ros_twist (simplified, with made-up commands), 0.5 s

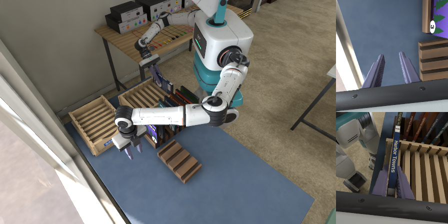R 343 -81 872, -38 62 -68, 86 52 0, 18. L 538 440 928, 0 0 -100, -85 -52 0, 38. Base. Camera 460 867 1693, -11 -63 -77, -98 18 -1

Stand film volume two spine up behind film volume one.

right_twist: {linear: {x: 0.001, y: 0.001, z: 0.043}, angular: {x: 0.00, y: 0.00, z: 0.00}}
right_gripper: {position: 0.018}
left_twist: {linear: {x: 0.000, y: 0.000, z: 0.000}, angular: {x: 0.00, y: 0.00, z: 0.00}}
left_gripper: {position: 0.038}
cmd_vel: {linear: {x: 0.000, y: 0.000}, angular: {z: 0.000}}
